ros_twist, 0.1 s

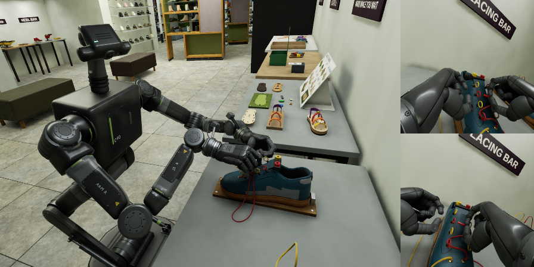R 607 -14 122, 61 12 -78, 78 -26 57, 0, tips 18 39 106, 22 52 108, 7 45 62, -10 42 56, -22 42 51. L 621 51 121, 20 -91 -36, -94 -7 -34, 5, tips 18 -33 106, 18 -61 108, 6 -43 74, -10 -41 67, -21 -39 60. Base. Camera 668 -660 607, -31 82 -47, 94 32 -6

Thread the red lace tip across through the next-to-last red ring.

right_twist: {linear: {x: 0.000, y: 0.000, z: 0.000}, angular: {x: 0.00, y: 0.00, z: 0.00}}
right_gripper: {position: 0.000}
right_thumb: {thumb_x: 0.000, thumb_y: 0.000, thumb_z: 0.000}
right_index: {index_x: 0.000, index_y: 0.000, index_z: 0.000}
right_middle: {middle_x: 0.000, middle_y: 0.000, middle_z: 0.000}
right_ring: {ring_x: 0.000, ring_y: 0.000, ring_z: 0.000}
right_little: {little_x: 0.000, little_y: 0.000, little_z: 0.000}
left_twist: {linear: {x: 0.000, y: 0.000, z: 0.000}, angular: {x: 0.00, y: 0.00, z: 0.00}}
left_gripper: {position: 0.005}
left_thumb: {thumb_x: 0.000, thumb_y: 0.000, thumb_z: 0.000}
left_index: {index_x: 0.000, index_y: 0.000, index_z: 0.000}
left_middle: {middle_x: 0.000, middle_y: 0.000, middle_z: 0.000}
left_ring: {ring_x: 0.000, ring_y: 0.000, ring_z: 0.000}
left_little: {little_x: 0.000, little_y: 0.000, little_z: 0.000}
cmd_vel: {linear: {x: 0.000, y: 0.000}, angular: {z: 0.00}}
